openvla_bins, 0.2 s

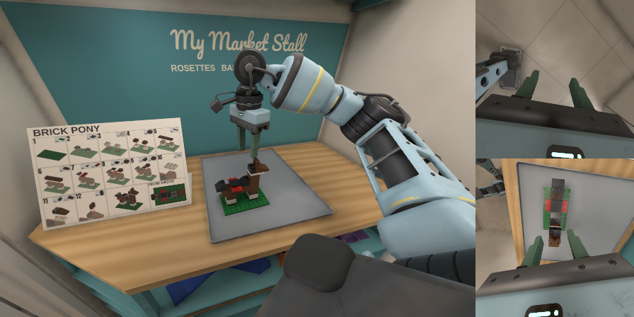R 29 -27 463, 1 85 52, -57 -42 70, 47. L -92 1091 175, 23 93 30, -71 37 -60, 60. Base. Head -45 31. Camera 1285, 0 -86 -52

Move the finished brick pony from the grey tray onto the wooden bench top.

124 134 131 129 164 149 110 128 128 128 128 128 128 140 128 128 128 128 128
